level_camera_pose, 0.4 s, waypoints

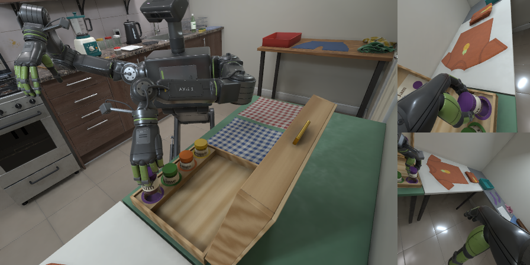R -523 208 649, 0 100 0, -5 0 -100, 96, tips 15 -12 123, 21 106 124, 4 106 125, -13 107 122, -28 104 102. L -169 390 384, 0 100 0, -5 0 100, 38, tips 16 -14 124, 25 -67 126, 6 -66 125, -10 -43 56, -22 -42 51. Base. Camera 505, -5 56 83, 100 8 0
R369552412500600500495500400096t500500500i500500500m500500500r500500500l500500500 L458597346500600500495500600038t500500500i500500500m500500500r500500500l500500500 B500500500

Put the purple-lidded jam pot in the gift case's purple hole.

L456599347500600500496500600023t503466491i497517495m499515494l501500500
